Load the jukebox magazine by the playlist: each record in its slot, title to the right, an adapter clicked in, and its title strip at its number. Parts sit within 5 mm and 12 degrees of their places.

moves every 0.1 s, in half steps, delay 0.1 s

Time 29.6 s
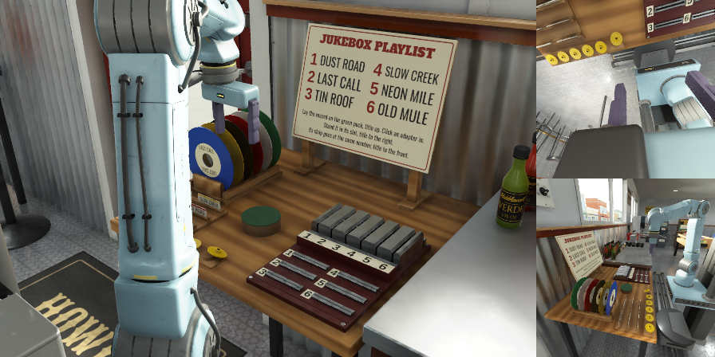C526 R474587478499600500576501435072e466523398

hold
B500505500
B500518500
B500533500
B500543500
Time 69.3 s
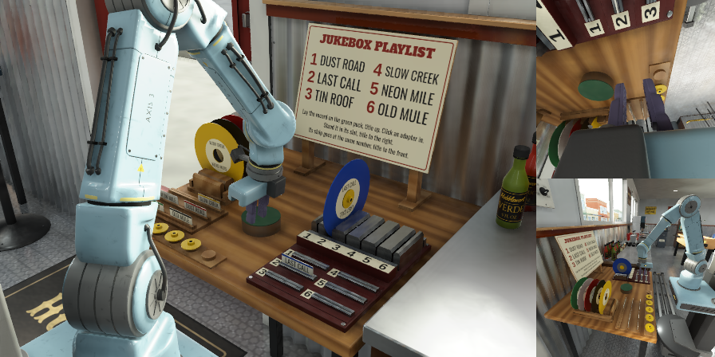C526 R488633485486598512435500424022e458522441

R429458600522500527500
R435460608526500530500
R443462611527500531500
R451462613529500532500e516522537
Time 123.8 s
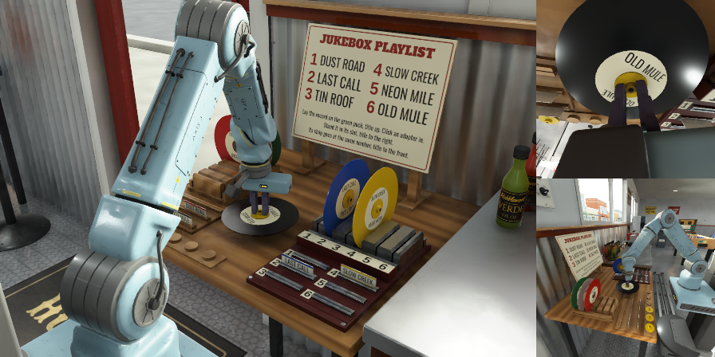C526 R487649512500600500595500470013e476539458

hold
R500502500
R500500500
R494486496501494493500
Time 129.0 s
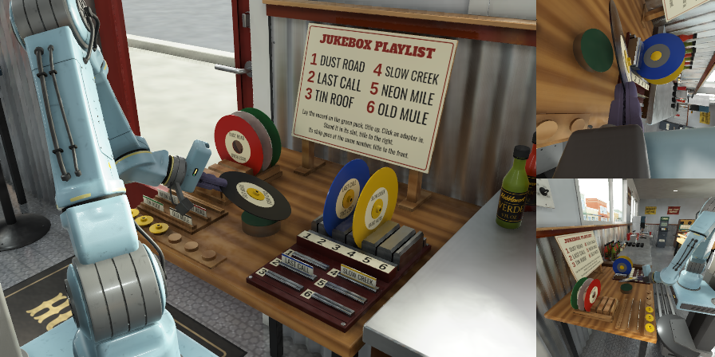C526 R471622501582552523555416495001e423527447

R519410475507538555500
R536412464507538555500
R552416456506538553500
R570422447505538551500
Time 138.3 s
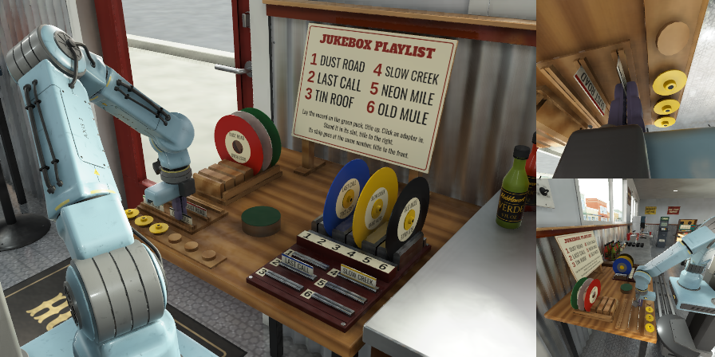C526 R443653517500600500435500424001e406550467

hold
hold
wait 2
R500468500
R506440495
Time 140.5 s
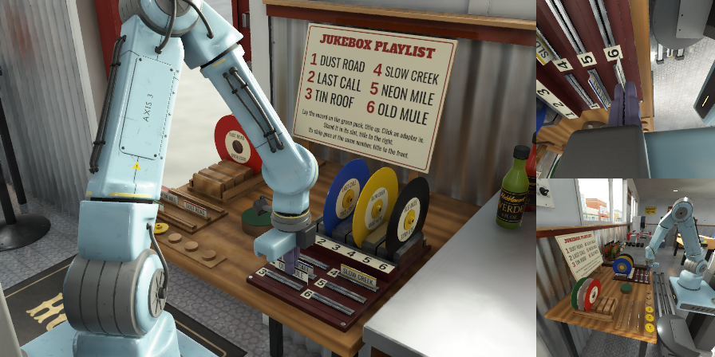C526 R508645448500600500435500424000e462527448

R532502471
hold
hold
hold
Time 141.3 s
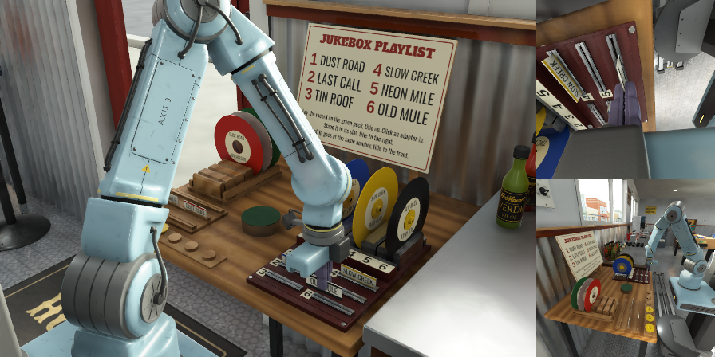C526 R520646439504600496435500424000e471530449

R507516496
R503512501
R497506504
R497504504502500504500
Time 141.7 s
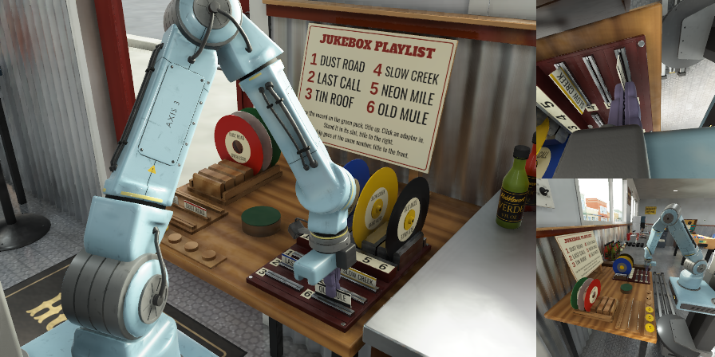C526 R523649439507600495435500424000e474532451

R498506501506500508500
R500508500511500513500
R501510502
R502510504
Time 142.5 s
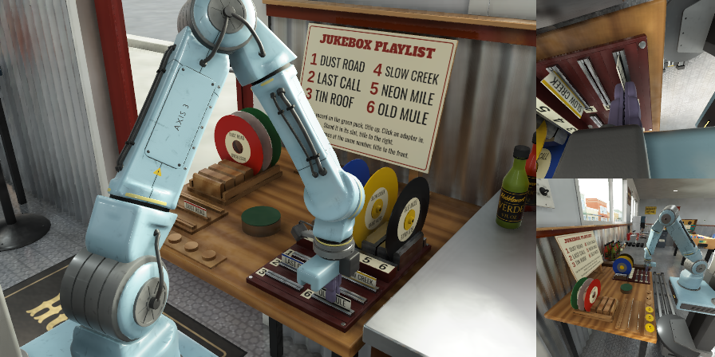C526 R523652439501600499435500424000e479533449

R502502504503500501507
hold
hold
R500482500
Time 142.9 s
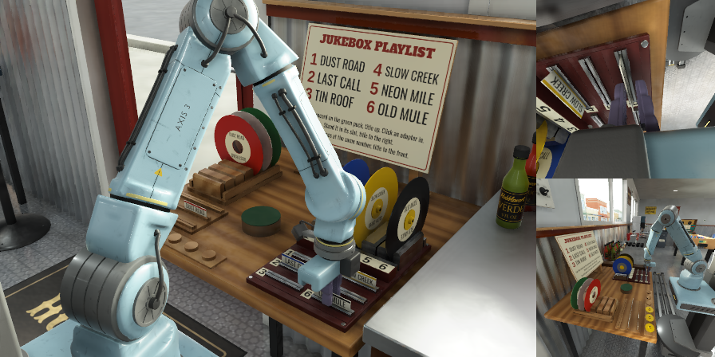C526 R523652439500600500435500424013e480533448

R501450502
R488442512500500500509
R465462533502500504500
R440478554505500506500
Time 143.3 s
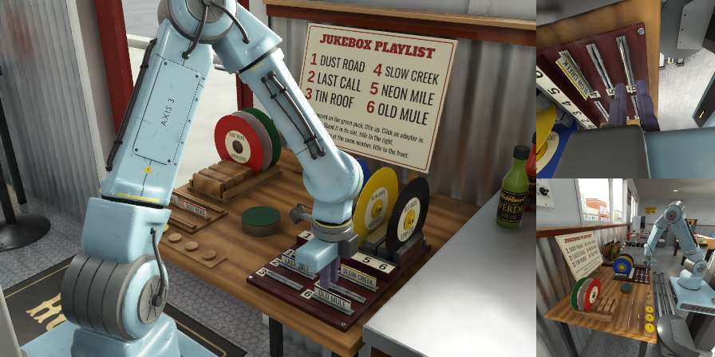C526 R521643441500600501435500424016e473528446

R419476571509500509500
R408472579510502511500e428478489
R407472582510500511500
R409472583510500511500
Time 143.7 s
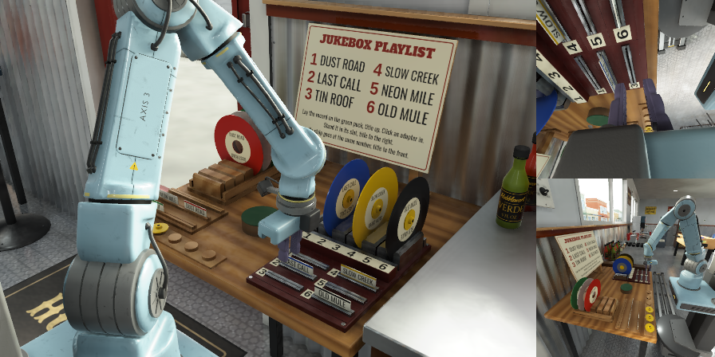C526 R503637457493600507435500424022e459524444

R409472586511500513500
R415472589512500514500
R425472596512500514500
R434472606515500517500
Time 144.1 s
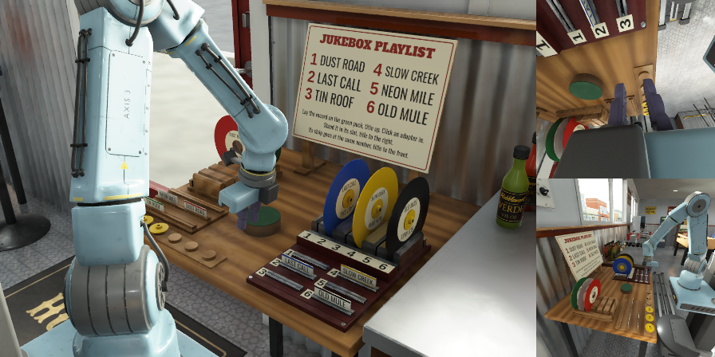C526 R484631476484598514435500424022e447521440

R447472613516500519500
R462472622519500520500e497520539
R476472626520500522500e507528550
R489474626521500523500e519536555
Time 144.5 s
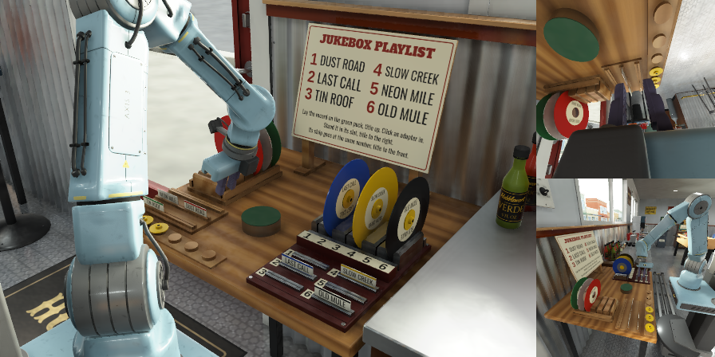C526 R473625501470592525435500424022e444523445

R501476627521500525500
R507476626522500522500
R510476627522500522500
R510478614520500522500
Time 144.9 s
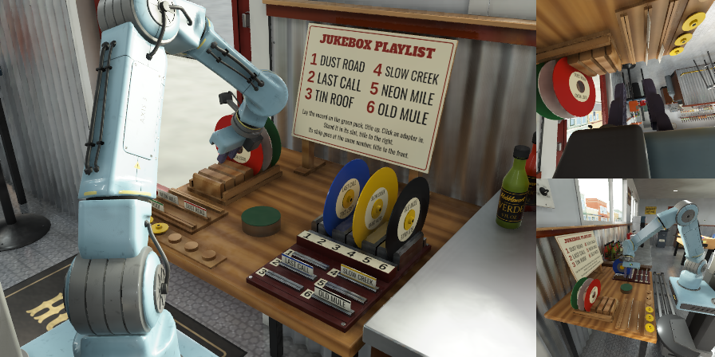C526 R472618529455581538435500424022e449531457

R510482591516500519500
R506488562512500512500
R504496527
hold
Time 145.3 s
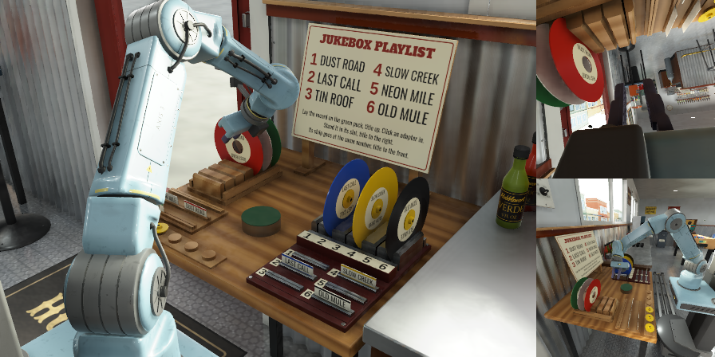C526 R473615546446571545435499424022e456540466

hold
R504502500
hold
hold
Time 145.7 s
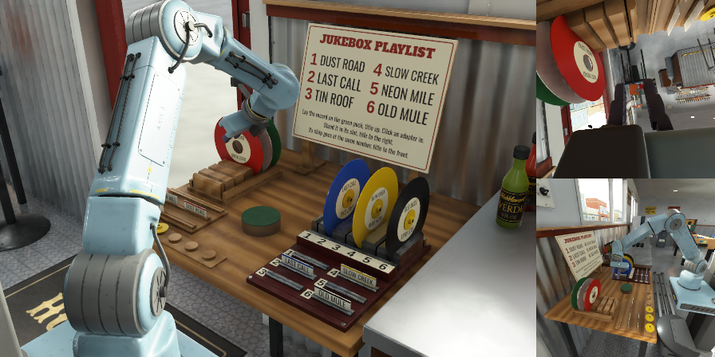C526 R473615546446571546435500424022e456540467

R503502501
hold
hold
hold
R521500525
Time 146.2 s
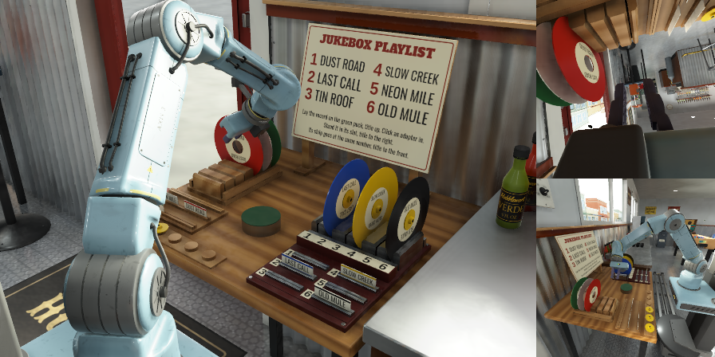C526 R474615546446571546435500424022e456541467

R541500551
R554504567
R554502569
R546502557
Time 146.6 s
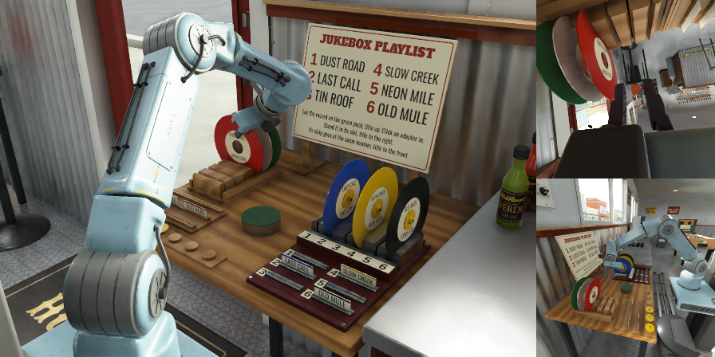C526 R481615555446571545435500424022e462549473

R532504542
R508510530
R488522521e490522516
R477524512
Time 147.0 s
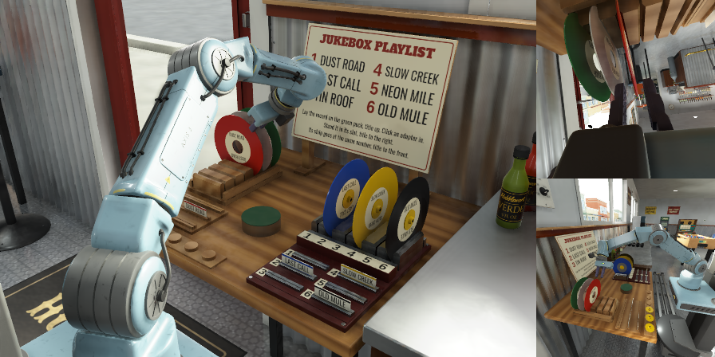C526 R488617566446571545435500424022e468561480

R477518503
R487510500
hold
hold
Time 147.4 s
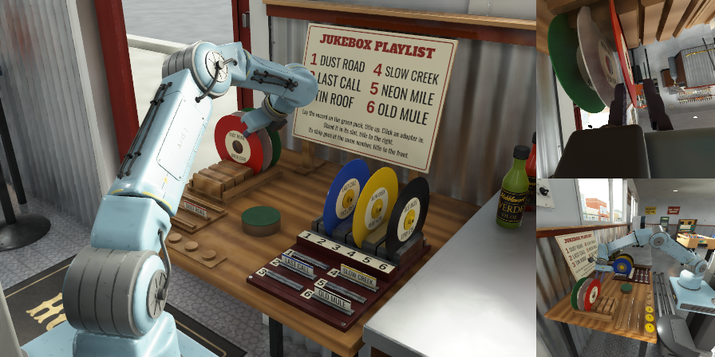C526 R484620567446571546435500424022e466561481

R499500498500500500478
hold
hold
hold
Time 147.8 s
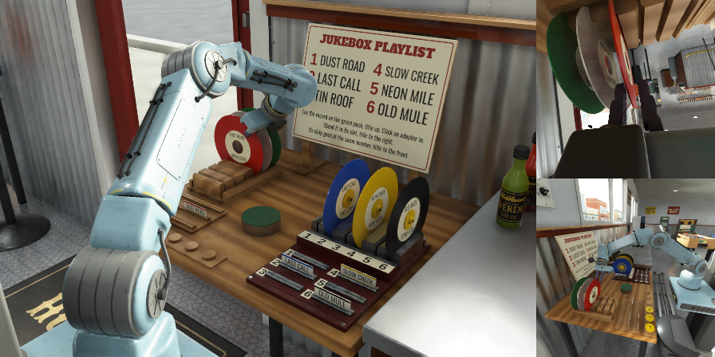C526 R484621566446571546435500424010e465560481

hold
hold
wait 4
R498498501
hold
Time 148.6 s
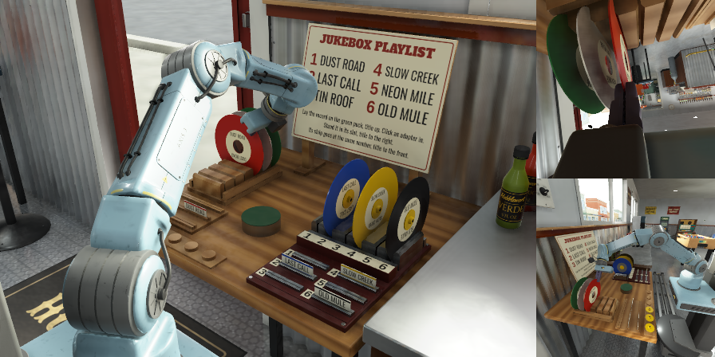C526 R484621566446571546435500424001e465560480

hold
hold
R500476500
R500452500
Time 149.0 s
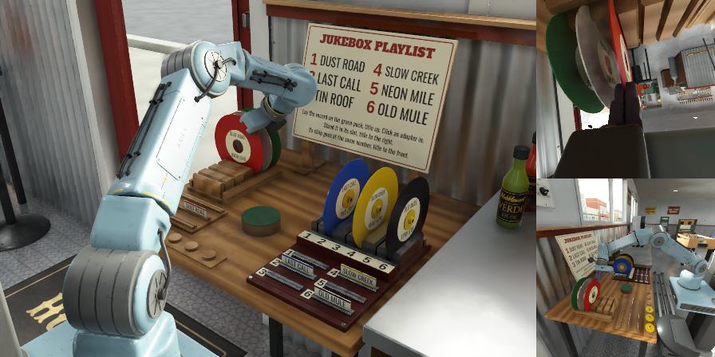C526 R483619567446571546435500424001e465560480

R499436498
R499436494
R498456465500490496500
R499480431499478489500
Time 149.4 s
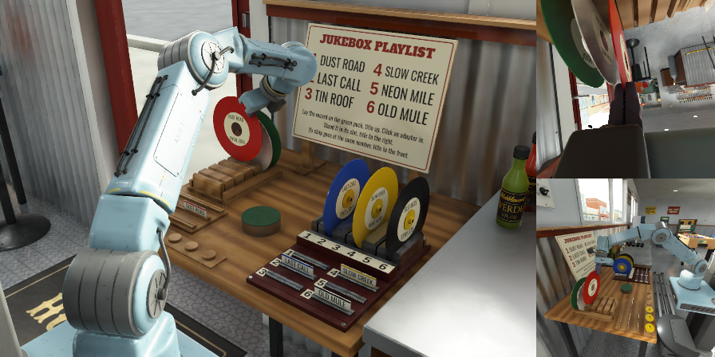C526 R483607565446571545436500423001e465556478

R500490406498464483500
R500492397495452476500
R502492419494442470500
R503490447493436468500
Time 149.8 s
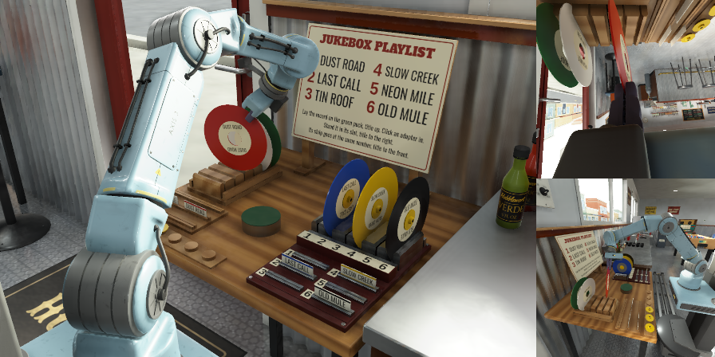C526 R483605545447580528461507408001e464544469

R502492472493436468500
R501494484495434467500
R496496487495434467500
R493496486494434465500
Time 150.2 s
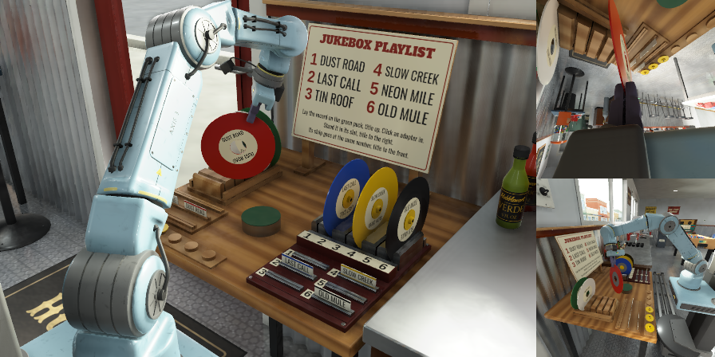C526 R484603539462592502511507401001e463544468

R491496482494436465500e460494504
R488496481495436467500e453488496
R488500477495436467500
R488502475494434465500
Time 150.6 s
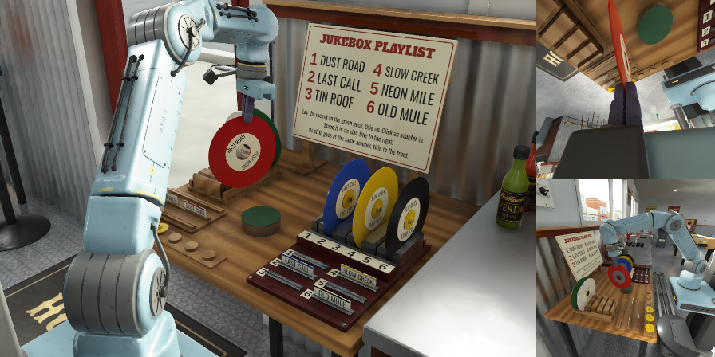C526 R481603534494599486561493421001e453541467

R488502470494434465500
R488506466495436467500
R489510461496436464500
R488514459495438462500
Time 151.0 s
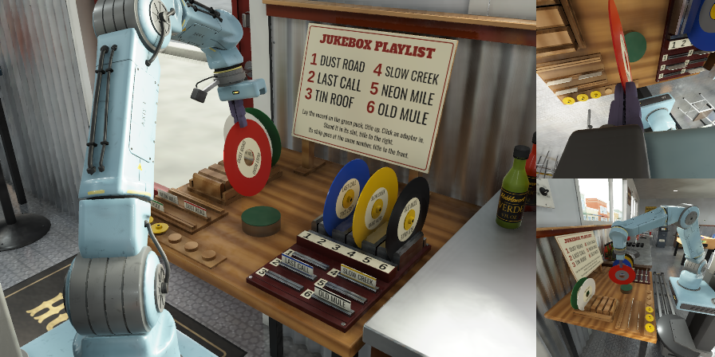C526 R480604528522597486585474454001e445535462

R488518457497440462500
R489526456497440457500
R487534455497444454500
R486544458500448451500
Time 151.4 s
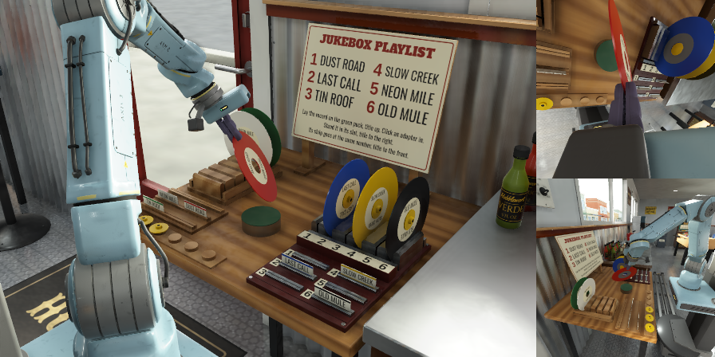C526 R478609518554584501584446494001e435527450

R486548462503458456500
R486548471505470462500
R487550473506474463500
R487550478509480464500e388560527
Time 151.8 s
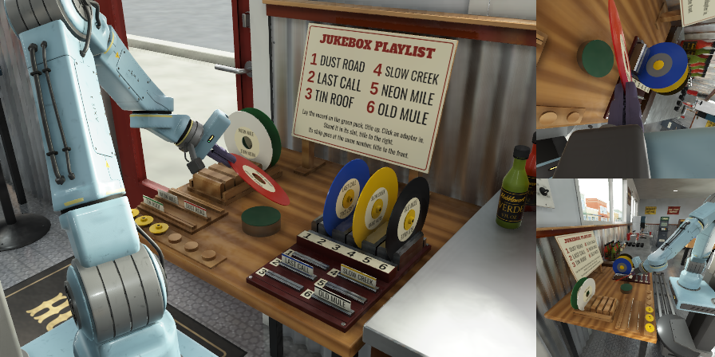C526 R475619511575562522561422513001e420527446

R492550479510484466500
R494552483510486466500
R496552482511488468500
R496556482511486468500
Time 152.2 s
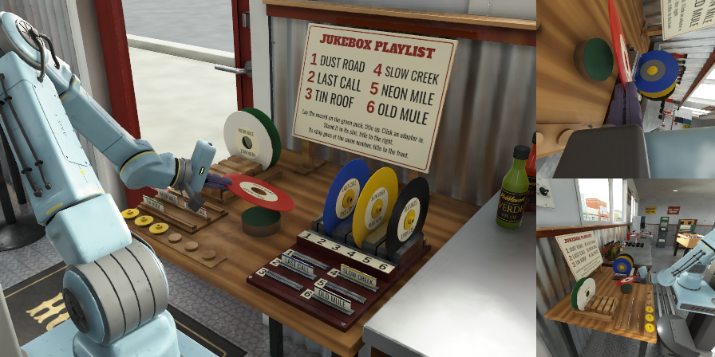C526 R474630506585539536537408513001e397543453

R496554484512486470500
R500534491508490480500
R501514497
hold
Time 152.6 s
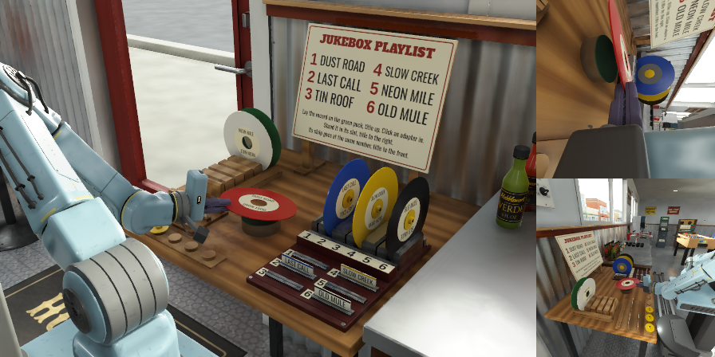C526 R473639504587521545519402509001e384564462

hold
R500510500
R502522499499502498500
R502526499
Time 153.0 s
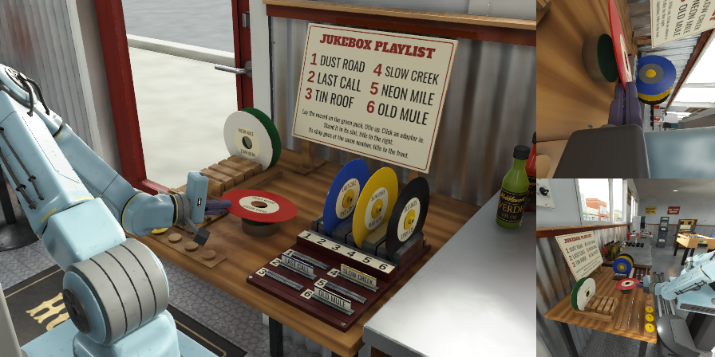C526 R473641504587521545519402509001e384564462

R500524500e492528511
R500514500
R500504500500500500518
R500500500
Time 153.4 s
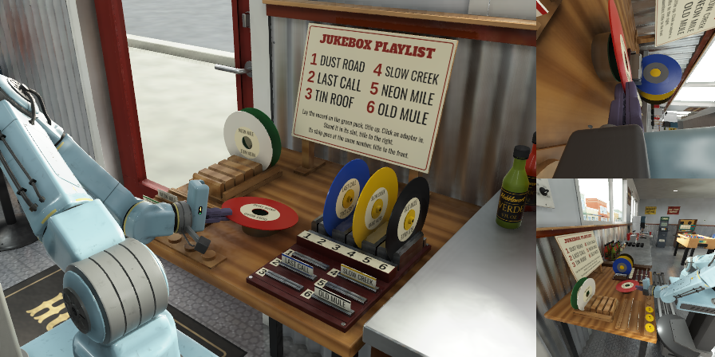C526 R473645504587521544518402510001e383570465

hold
hold
R500500500499500503500
R498508501495500512500
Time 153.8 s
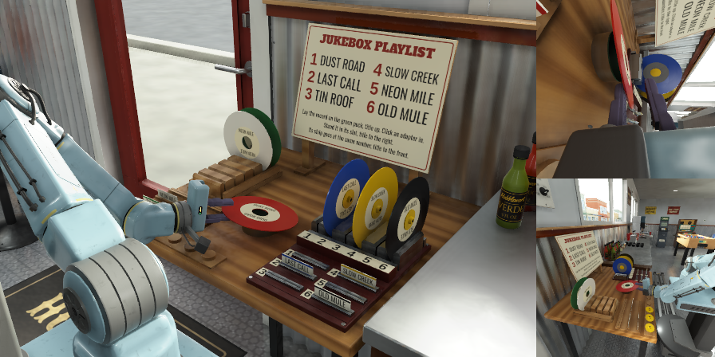C526 R473645504587521544519402510024e383569465

R497518499488500521500
R496526497484500530500
R496528496483500533500
R496528497484500530500e551456504
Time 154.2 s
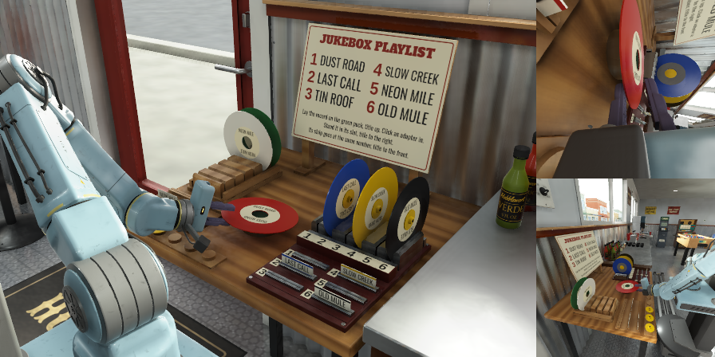C526 R472650503580543541538410520024e393559465

R496524497487500527500e544466503
R497514499493500517500e528480502
hold
hold
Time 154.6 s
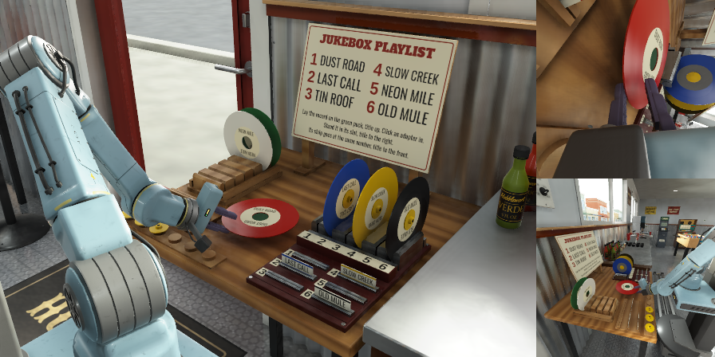C526 R472653503574556538550417525024e399554466

hold
R479486493497500504500
R458474487494500510500
R452474493491500518500
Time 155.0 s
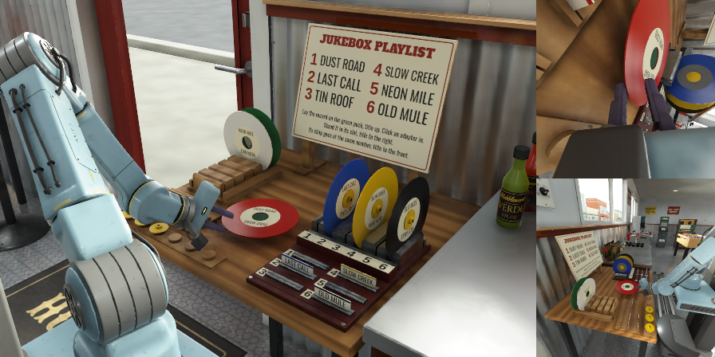C526 R469652502573558537551418527024e398552464

R459484503487500522500e513454462
R459486507486500525500e534450470
R460486509487500527497e558446478
R458490510486500529500e587444486
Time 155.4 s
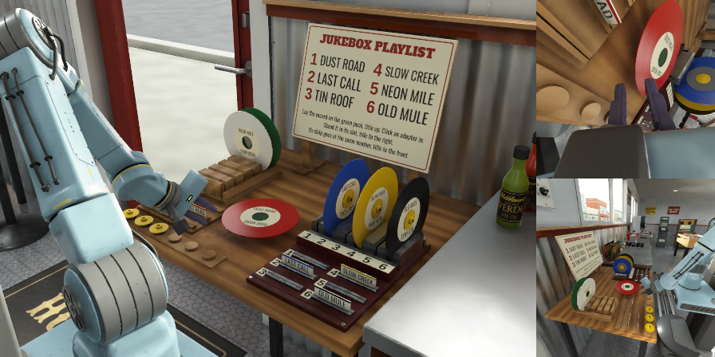C526 R459648502561573531564431534024e401542455

R453494510485500532500e602450494
R452496511483500533500e604462498
R451496509481500534500e592474501
R446498509479500539500e580486505
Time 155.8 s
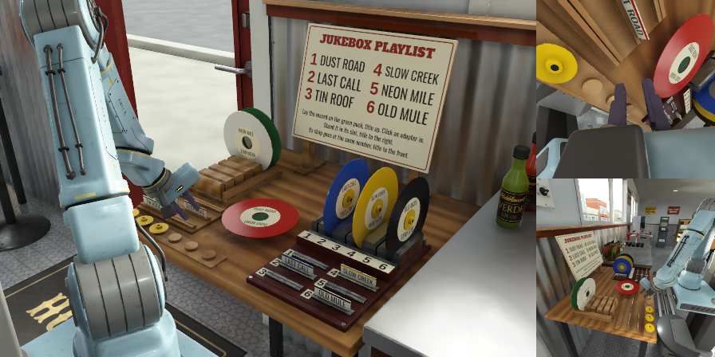C526 R449646505542588521578453541021e421531453

R438500511478500542500e576496514
R436502511478500542500e570506519
R441502511478502540500e565512523
R451502509482500536500
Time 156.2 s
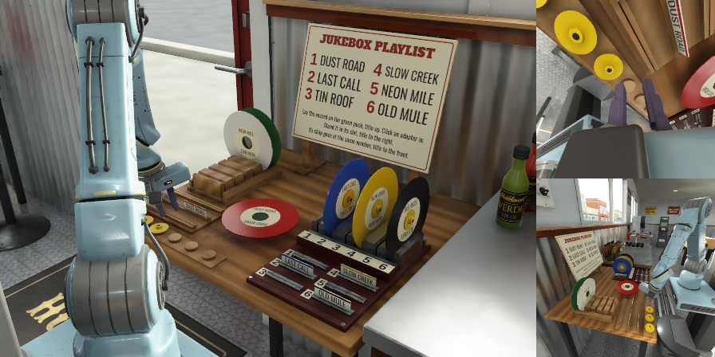C526 R435645507513599507588485546021e437530455

R471502505488500521500
hold
hold
hold
